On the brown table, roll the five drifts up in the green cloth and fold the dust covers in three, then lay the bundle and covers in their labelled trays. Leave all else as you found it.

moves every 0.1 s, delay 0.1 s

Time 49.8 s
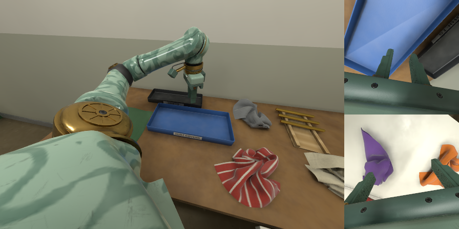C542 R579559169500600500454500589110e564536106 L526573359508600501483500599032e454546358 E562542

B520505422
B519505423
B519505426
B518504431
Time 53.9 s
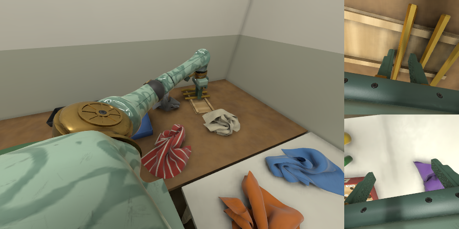C542 R579559169500600500454500589110e564536106 L544597400508600502481500598028e484561356 E562542

L500501500
L500500500500500500497
L500500500500500500497
L500499500500500500493
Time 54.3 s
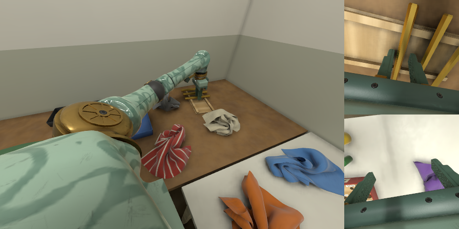C542 R579559169500600500454500589110e564536106 L544598400508600502481500598025e484561356 E562542

hold
L499499500500500500493
hold
hold
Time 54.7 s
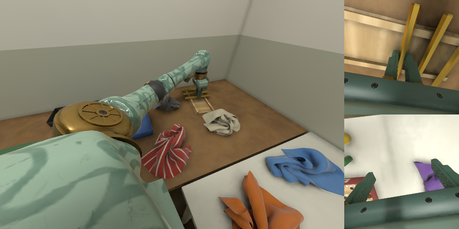C542 R579559169500600500454500589110e564536106 L544598400508600502481500598014e484561356 E562542

hold
L500500499500500500495
hold
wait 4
L499495500
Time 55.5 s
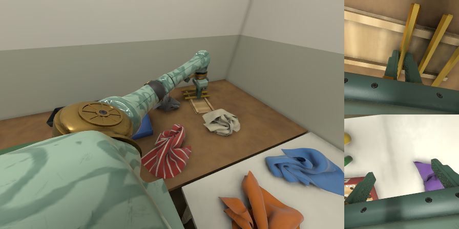C542 R579559169500600500454500589110e564536106 L544598400508600502481500598013e484561356 E562542

L499488500
L500476500
L499467499
L493461494500501500500
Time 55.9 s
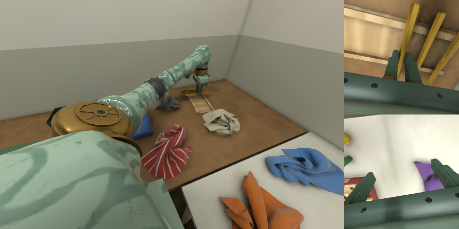C542 R579559169500600500454500589110e564536106 L544591400508600502482500598013e485559356 E562542

L486461488500503500500
L475472480500507500500
L467485472499511500500e450488505
L463494468499512500500
